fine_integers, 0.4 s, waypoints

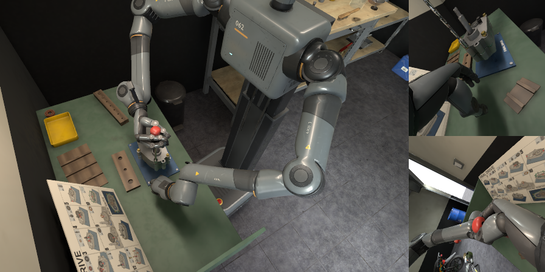R 472 14 1150, -45 89 3, 84 44 -33, 0, tips 16 34 124, 23 47 124, 6 50 123, -13 53 123. L 513 71 879, 0 0 -100, -22 97 0, 58, tips 16 -9 124, 27 -84 125, 6 -84 125, -13 -40 67. Base. Camera 698 392 1807, -42 -39 -82, -77 63 10
47205,1365,114956,-10359,-11847,-6024,0,1621,3387,12419,2346,4687,12367,560,5019,12345,-1304,5269,12275,51349,7118,87908,3543,-31210,24,5770,1647,-938,12351,2689,-8353,12492,560,-8363,12468,-1311,-4034,6694,0,0,0

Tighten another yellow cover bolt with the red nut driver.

49042,1617,114361,-13959,-8681,-9827,0,1853,5272,11850,2318,4124,12122,560,4846,12304,-1246,4724,12105,51358,7051,87945,3551,-31222,114,5754,1652,-911,12350,2743,-8368,12494,560,-8382,12471,-1313,-4031,6668,-10,-4,-3
